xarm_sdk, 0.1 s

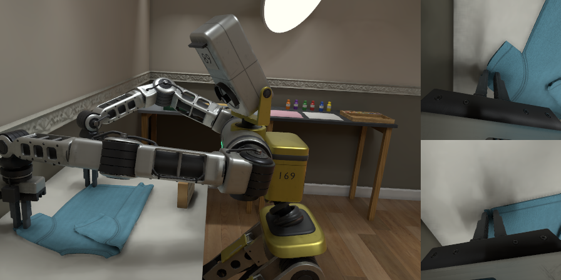R 530 -82 794, 1 0 -100, -100 2 -1, 12. L 613 192 795, 0 0 -100, -100 2 0, 13. Base. Camera 163 977 1255, -1 -96 -27, -100 0 6
right.set_servo_cartesian([529.7, -81.8, 794.5, -179.6, 0.3, -91.1])
right.set_gripper_position(95)
left.set_servo_cartesian([612.9, 191.6, 794.6, -179.8, 0.0, -91.1])
left.set_gripper_position(102)
base.move(0.0, 0.0, 0.0)

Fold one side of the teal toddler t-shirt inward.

right.set_servo_cartesian([528.8, -81.7, 791.5, -180.0, 0.2, -91.0])
right.set_gripper_position(97)
left.set_servo_cartesian([612.1, 192.0, 791.6, -180.2, 0.0, -91.0])
left.set_gripper_position(100)
base.move(-0.1, 0.0, 0.0)
